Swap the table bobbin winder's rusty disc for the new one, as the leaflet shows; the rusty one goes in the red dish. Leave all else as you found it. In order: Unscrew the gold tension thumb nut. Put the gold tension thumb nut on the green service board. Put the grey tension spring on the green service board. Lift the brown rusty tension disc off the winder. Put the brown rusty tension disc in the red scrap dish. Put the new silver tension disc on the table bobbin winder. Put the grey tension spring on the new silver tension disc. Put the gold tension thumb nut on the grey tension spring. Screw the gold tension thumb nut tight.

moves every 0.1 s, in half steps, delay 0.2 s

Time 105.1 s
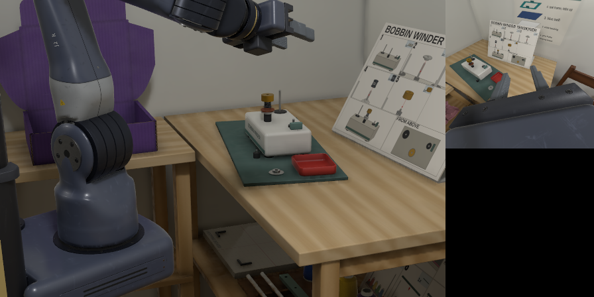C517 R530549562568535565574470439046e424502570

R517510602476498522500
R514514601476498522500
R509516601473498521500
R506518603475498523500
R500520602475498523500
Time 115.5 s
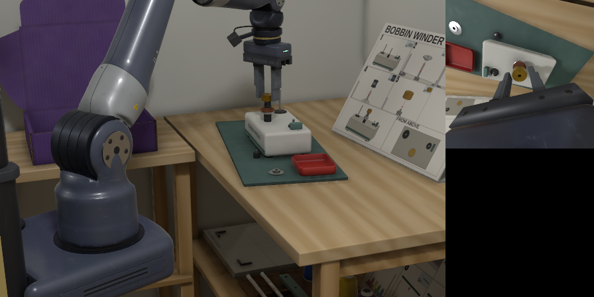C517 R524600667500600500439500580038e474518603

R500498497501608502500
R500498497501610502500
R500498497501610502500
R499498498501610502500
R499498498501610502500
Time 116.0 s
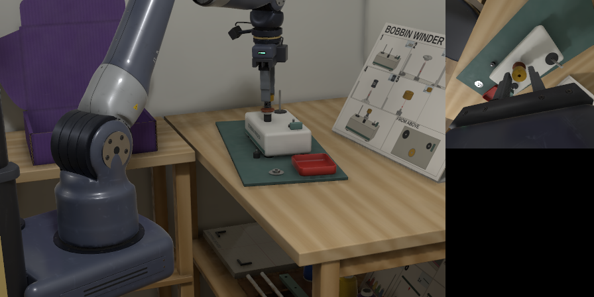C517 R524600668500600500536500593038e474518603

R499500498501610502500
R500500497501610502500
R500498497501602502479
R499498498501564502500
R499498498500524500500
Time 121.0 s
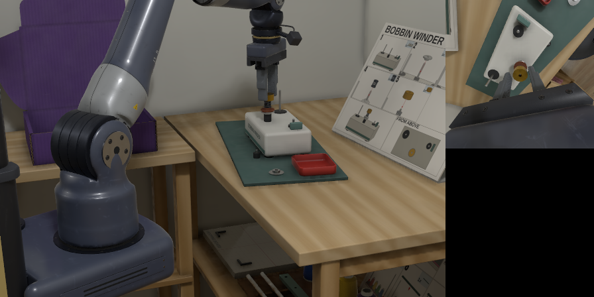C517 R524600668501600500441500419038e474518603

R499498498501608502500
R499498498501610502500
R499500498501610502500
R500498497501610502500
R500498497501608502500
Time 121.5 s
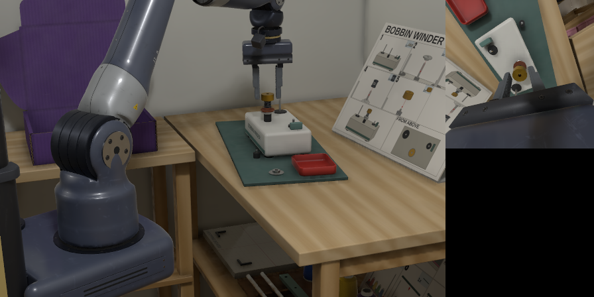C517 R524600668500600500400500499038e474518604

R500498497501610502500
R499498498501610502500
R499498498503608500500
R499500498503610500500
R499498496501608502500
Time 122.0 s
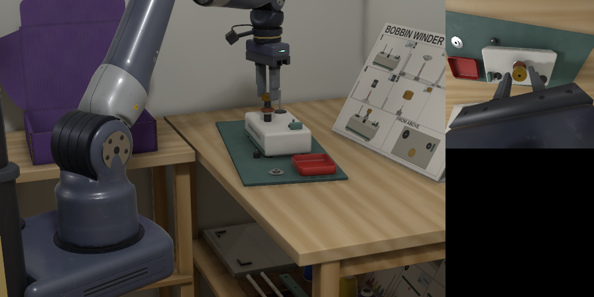C517 R524600668500600499456501590038e474518604

R500498497501608502500
R499498498501610502500
R499498498501608502500
R499498498501610502500
R500498497501610502500
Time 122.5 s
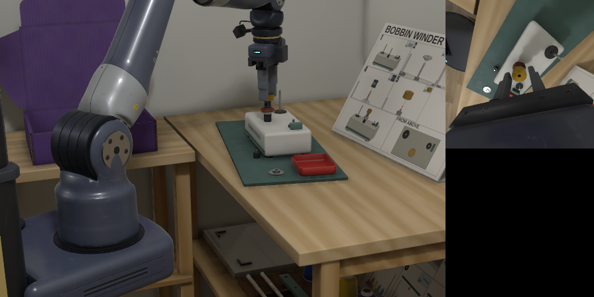C517 R524600668500600500555500584038e474518603

R500500497501608502500
R500500497503602500479
R499498498503566500500
R499496498500526500500
R500498497500496500500
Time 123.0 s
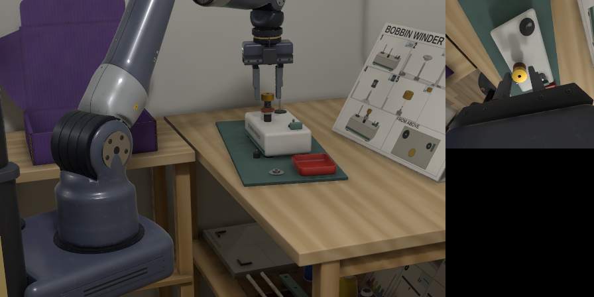C517 R524600668500600500600500498036e474518603

R500498497500474500500
R500498497499438498500
R500498497499406498500
R500498497499394498500
R500498497499390496500
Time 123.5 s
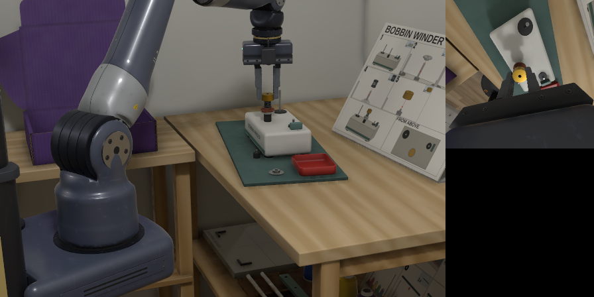C517 R524600668500600500600500502027e474518603

R500498497499390496500
R502498499499388496500
R502498499499390496500
R502498499499390496500
R502498499500390497500
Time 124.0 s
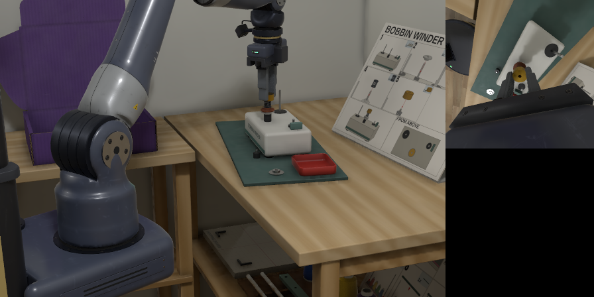C517 R524600667499600500543501590027e475518604

R502498499500388497500
R502498499502388496500
R502498499502390496500
R502496499500390497500
R500496500500390497500
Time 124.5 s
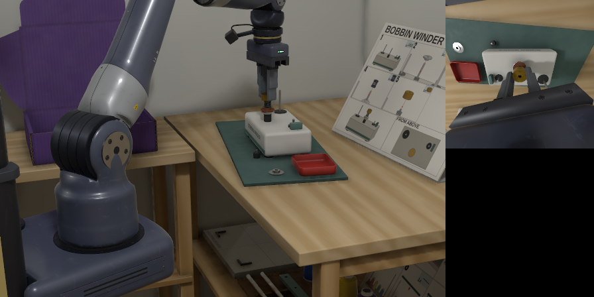C517 R524600667499600499444500583027e474518603

R500496500500390497500
R500496500502388496500
R500496500502390496500
R500496500501388494500
R500496500501390494500
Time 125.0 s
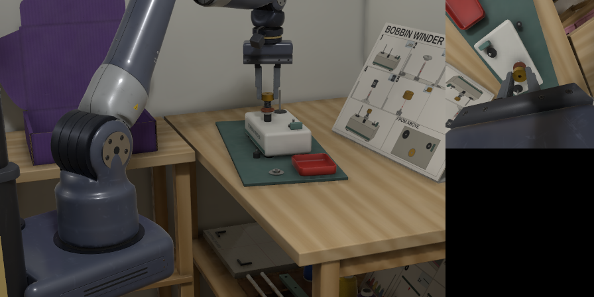C517 R524600667499600500400499494027e475518603

R500496500502390496500
R500496500502390496500
R500496500502390496500
R500496500502392496500
R499496498502390496500
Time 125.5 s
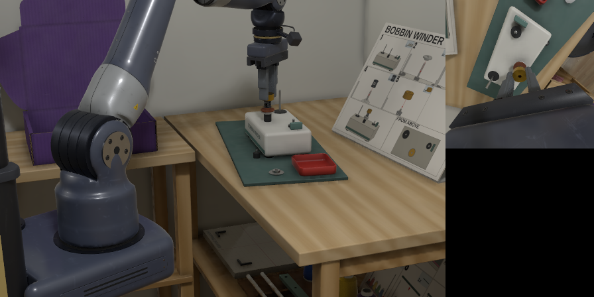C517 R524600667499600499455499411027e475519604

R499496498500390497500
R499496498500396497500
R499496498502436499500
R499496498502478499500
hold
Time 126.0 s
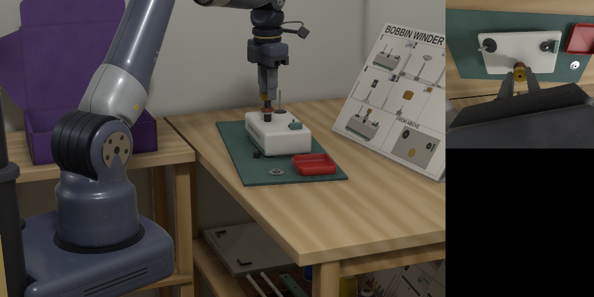C517 R524600667500600499544500410027e474518603

hold
R499498498502504499511
R499498498502508499500
R499498498500516500500
R500498497500528500500
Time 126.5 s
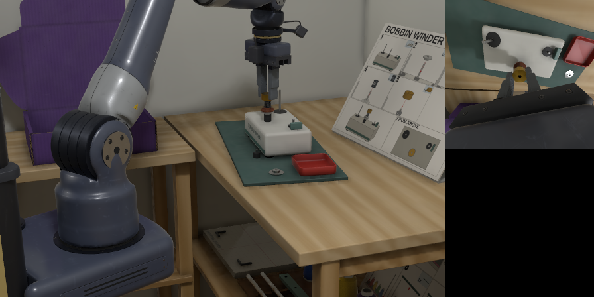C517 R524600668500600500560500420030e474518603

R500500497500560500500
R500498497501594502500
R500498497501606502500
R500498497501608502500
R499500498501610502500
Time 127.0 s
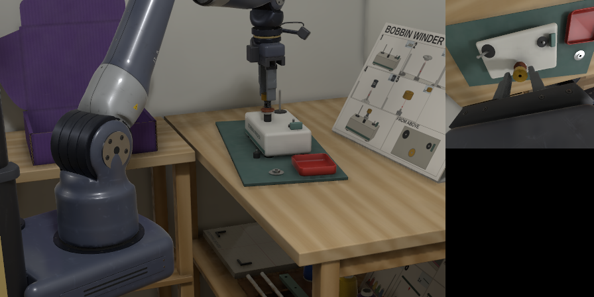C517 R524600668500600500517500402038e474518603

R499500498501610502500
R499498498501610502500
R500498497501610502500
R499498496501610502500
R499498496501610502500
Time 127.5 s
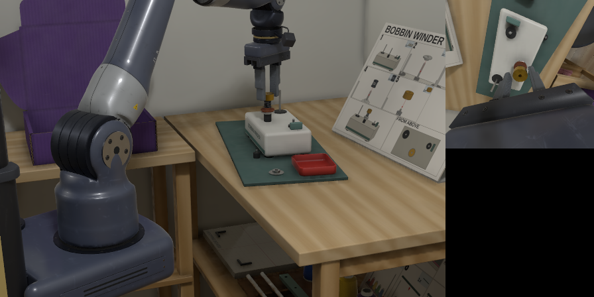C517 R524600668500600500425500434038e474518603

R499498498501612502500
R499498498501612502500
R499498498501608502500
R500498497501608502500
R500498497501610502500
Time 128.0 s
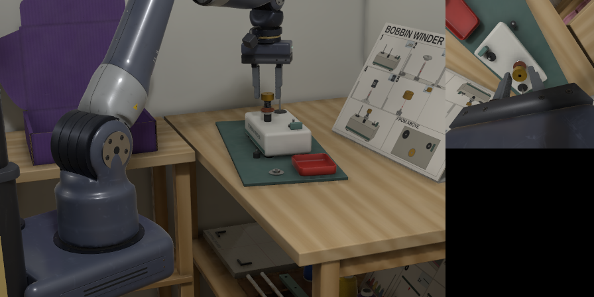C517 R524600668500600500402500522038e474518603

R500498497501610502500
R499498498501612502500
R499500498501610502500
R499500498501612502500
R500498497501610502500
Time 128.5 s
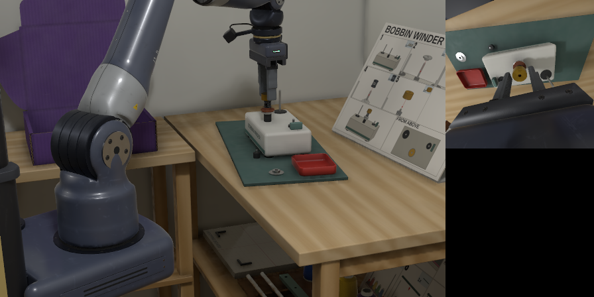C517 R524600667500600500479501598038e474518603

R500498497501610502500
R500498497503602500479
R499498498503564500500
R499498498
R500498500500490500500
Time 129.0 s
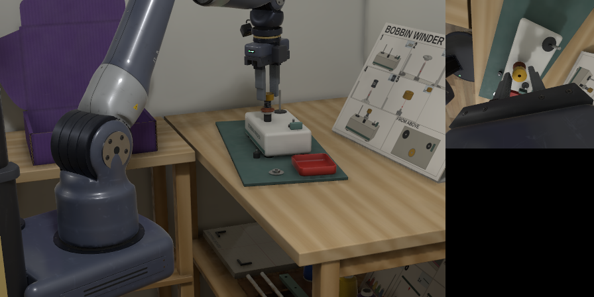C517 R524600667500600500572500569036e474518603

R502498499500466500500
R502498499500432500500
R502498499499404498500
R500498500500392497500
R500498500500390497500
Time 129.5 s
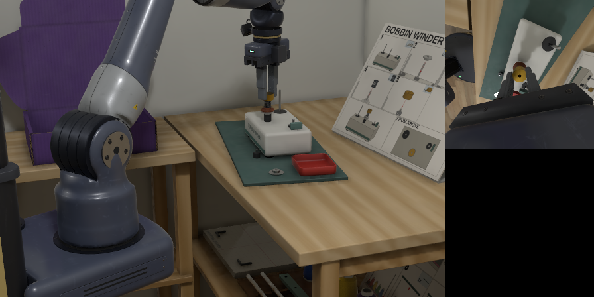C517 R524600667500600500567500574027e474518603

R502498499500388497500
R502498499499388496500
R502498499499390496500
R500498500500390497500
R500498500500392497500
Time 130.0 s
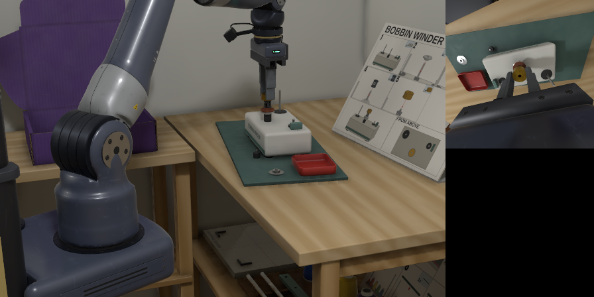C517 R524600667499600500472500596027e474518603

R500498500499388496500
R500498500499390496500
R500498500500390497500
R500498500502388496500
R500498500502390496500
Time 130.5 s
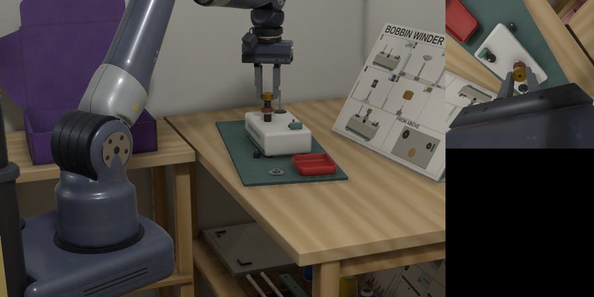C517 R524600667499600499401499515027e475518604

R500498500502388496500
R500498500502390496500
R500498500502390496500
R500498500502390496500
R500498500502390496500
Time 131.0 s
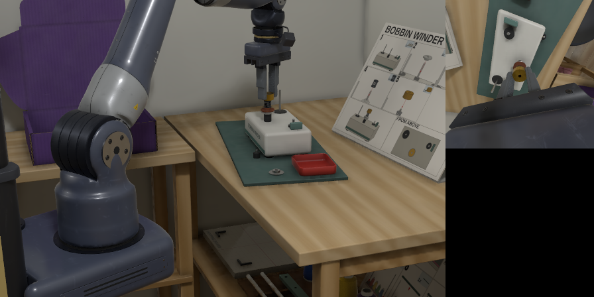C517 R524600667499600499430499429027e475519604

R500498500502390496500
R500498500502390496500
R500496500502396496500
R499498498502436499500
hold
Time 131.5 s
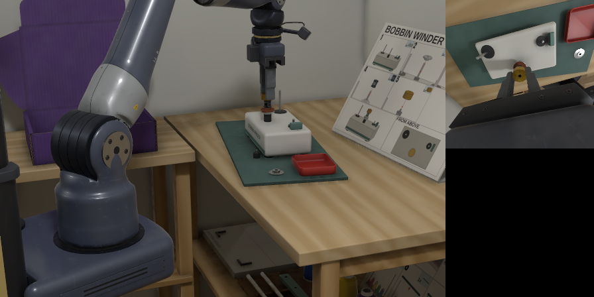C517 R524600667500600499535499406027e474518604

hold
R499498498502500499500
hold
R499498498502500499511
R499498498502502499500
R500498497502506499500
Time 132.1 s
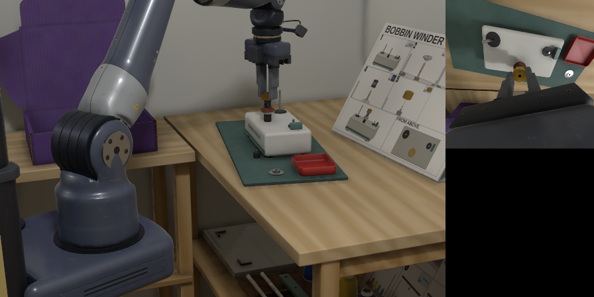C517 R524600667500600499560500420027e474518603

R500498497500516500500
R500498497500530500500
R499500498501562502500
R499498498501592502500
R500498497501606502500
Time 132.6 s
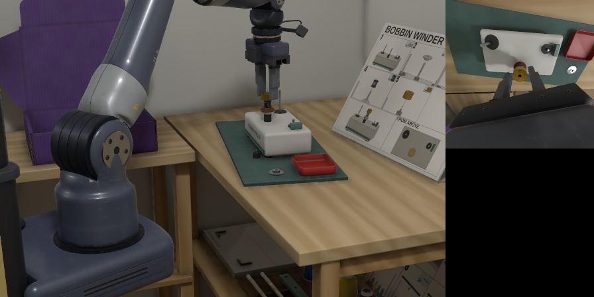C517 R524600667500600500550500413038e474518603

R500498497501610502500
R500498497501610502500
R499498498501612502500
R499498498501610502500
R500498497501610502500
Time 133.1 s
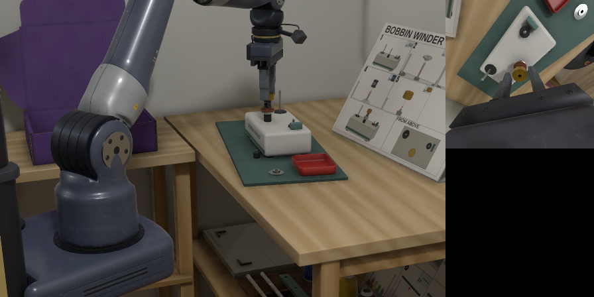C517 R524600667500600500467500406038e474518603

R500498497501612502500
R500500497501610502500
R499500498501610502500
R499498498501608502500
R499498498501610502500
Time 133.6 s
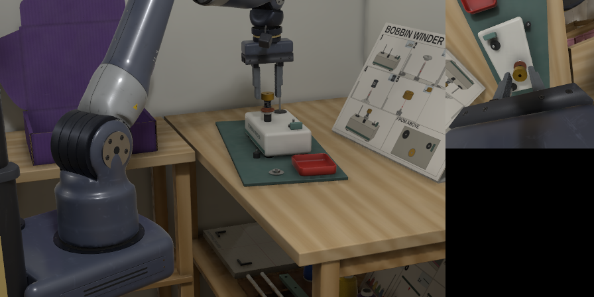C517 R524600667501600500400501491038e474518603

R500498497501612502500
R500498497502610503500
R500498497502610503500
R499498498501610502500
R499498498501608502500
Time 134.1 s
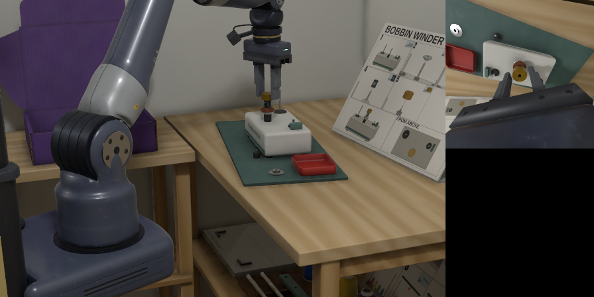C517 R524600667500600500442500581038e474518603

R499500498501610502500
R500500497501610502500
R500498497501610502500
R500498497501602502479
R499498498501566502500
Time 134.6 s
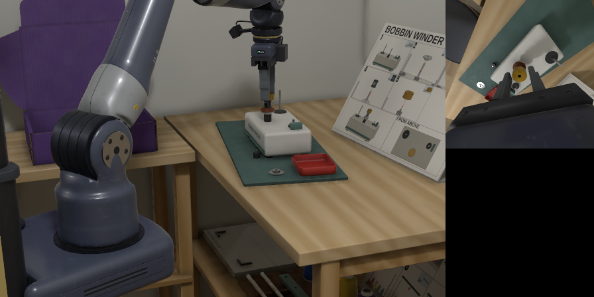C517 R524600668500600500531500595038e474518603

hold
R500498500500490500500
R500498500502464499500
R500498500500432497500
R500498500500404497500
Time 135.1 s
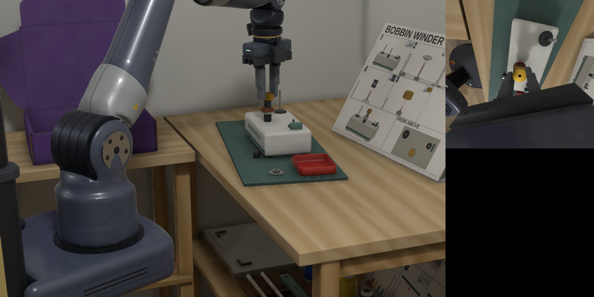C517 R524600667500600500577501564027e474518603

R500498500500390497500
R502498499500388497500
R502498499500390497500
R500498500500390497500
R500498500500392497500
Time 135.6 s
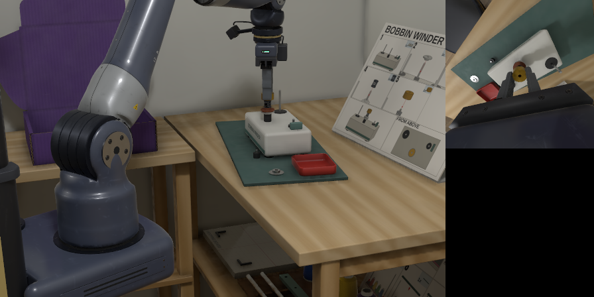C517 R524600667499600500503500600027e474518603

R500498500502392496500
R500498500502388496500
R500498500500388497500
R500498500500390497500
R500498500502390496500
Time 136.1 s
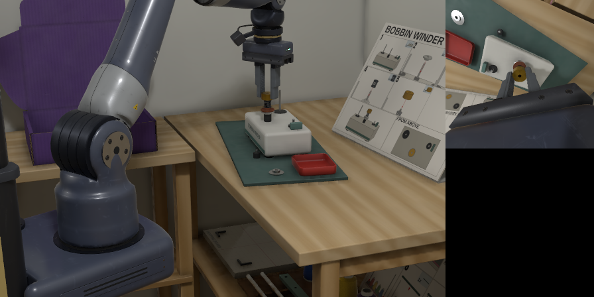C517 R524600667499600500415499553027e474518603

R502498499501390494500
R502498499501390494500
R500498500501390494500
R500498500502390496500
R500496500502390496500
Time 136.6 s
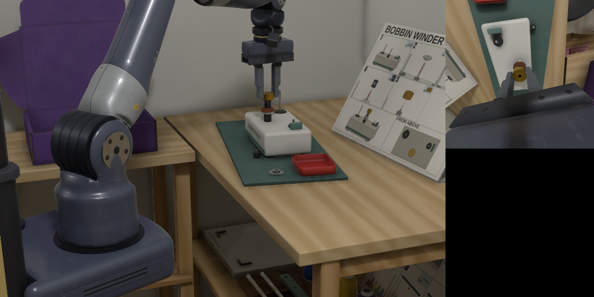C517 R524600667499600500411499454027e475518603

R500496500502390496500
R500496500502390496500
R500496500502388496500
R499496498502390496500
R500498497500398497500
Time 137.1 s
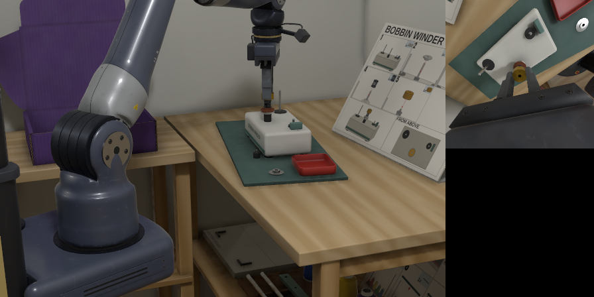C517 R524600667499600499494499400027e474518604

R500496497500436500500
R500492497500476500500
hold
R499496498
hold
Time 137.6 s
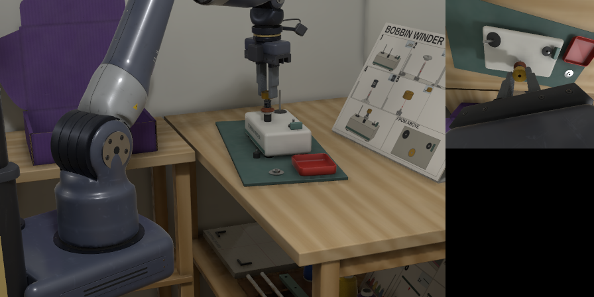C517 R524599667500600500560500420027e474518603

hold
R500490497
R498484494
R489482470500502500500
R479490445500504500500
R471510426500506500500
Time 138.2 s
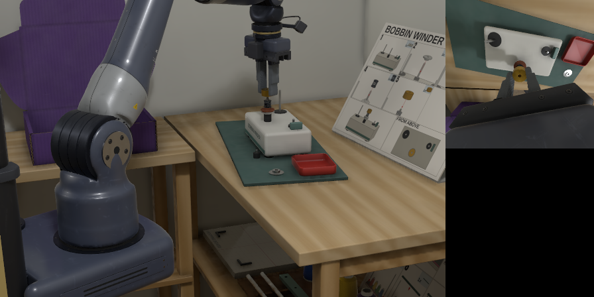C517 R524597667500600500560500420027e474517603

R468532418500508500500
R468548418500508500500
R469556423498508501500
R472564430498508501500
R477568436500508500500
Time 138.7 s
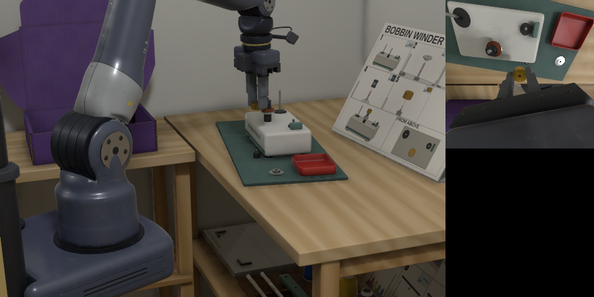C517 R516602649501600500556500417027e466509590

R483564453
R488558469500504500500
R495542484
R499524496
R500512500
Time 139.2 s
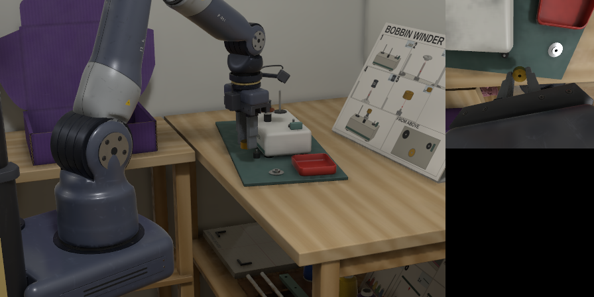C517 R510618635500600500551500414027e466507587

hold
R500500500
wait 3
R500500497
R499504498
R498508497
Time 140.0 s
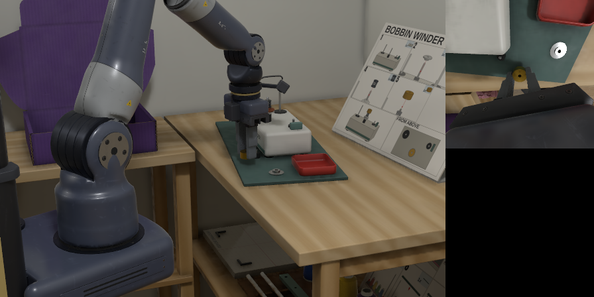C517 R510624634500600500550500414027e467508588

R499508498
R500508497
R500508497
R499508498
R500508500
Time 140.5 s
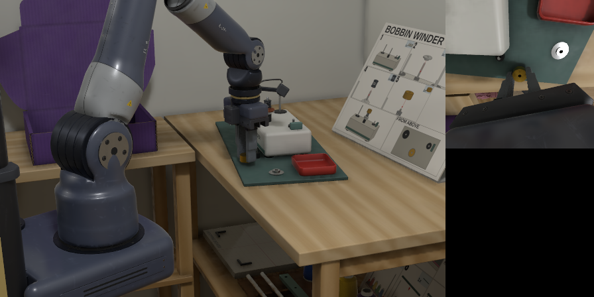C517 R510626634500600500550500414027e468509589

R500508500
R500506497
hold
R499498498
hold
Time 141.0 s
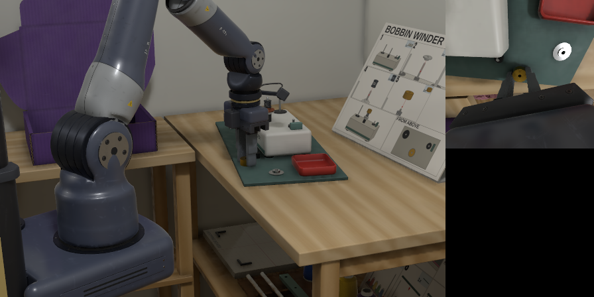C517 R510628634500600500550500414027e469510590

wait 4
R502500499500500500515
hold
R500498497
R499498498
hold
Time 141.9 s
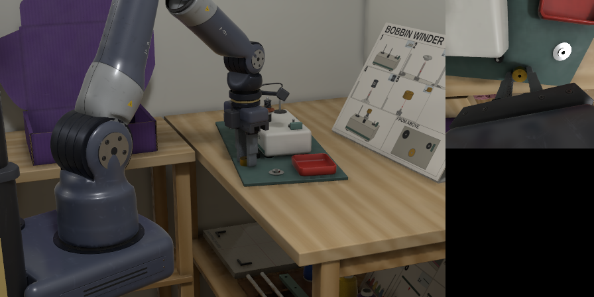C517 R510628634500600500550500414036e469510590

hold
R499486498500500500491
R500468500502500499500
R506450513505498493500
R511436530508498488500
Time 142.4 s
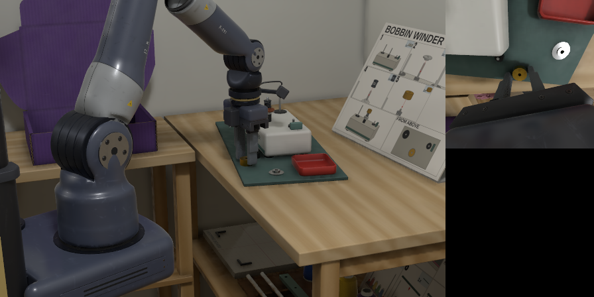C517 R510626634500600500550500414033e468509590

R516428546513496482500
R519428556517494476500
R520432563518494475500
R521438565517494473500
R524440568519494472500
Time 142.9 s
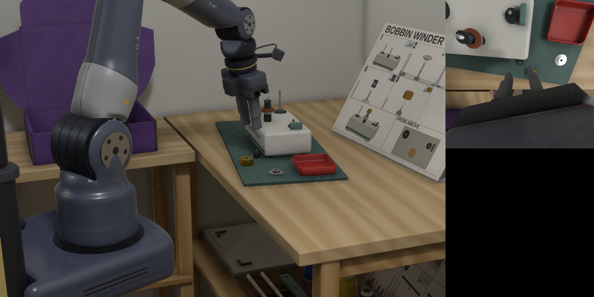C517 R514608645516598511554501416033e461505584

R524444568518494475500
R520454561513496482500
R517472547508498488500
R511492530
R505506509502500496500
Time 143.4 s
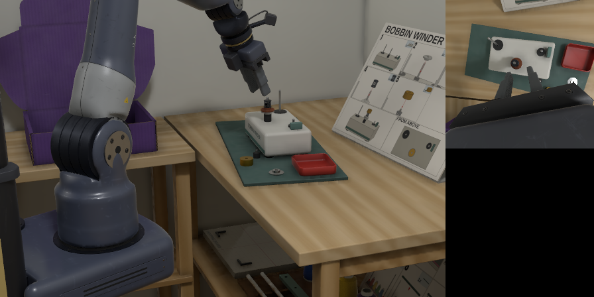C517 R520595662535591525557500418033e457505584

R502508499
R500506497
hold
hold
hold
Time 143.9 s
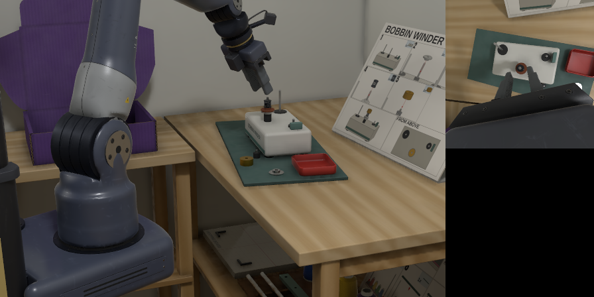C517 R522596666538589526558500418033e458506587

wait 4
R504502502
R509506505
R513514507
R516520508
R512524506
R507524502
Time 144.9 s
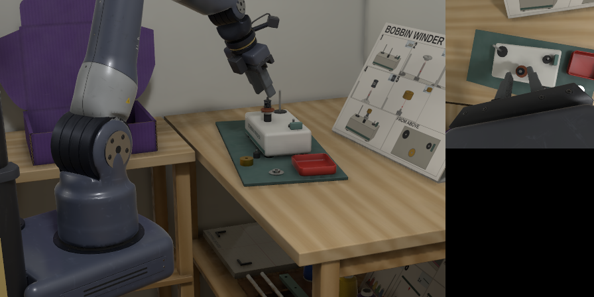C517 R523597667538589526558500418033e460507589

R502520499
R499514498
R499506498
R500504497
hold
